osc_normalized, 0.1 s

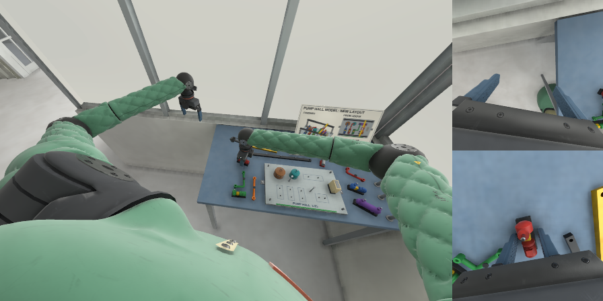R 616 210 16, 1 -1 -100, 100 7 1, 42. L 658 589 169, 0 0 -100, 0 -100 0, 110. Base. Camera 129 46 753, 54 31 -78, 50 -86 0

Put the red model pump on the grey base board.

[0.000, 0.000, 0.000, 0.000, 0.000, 0.000, 0.67, 0.000, 0.000, 0.000, 0.000, 0.000, 0.000, -1.00, 0.000, 0.000, 0.000]
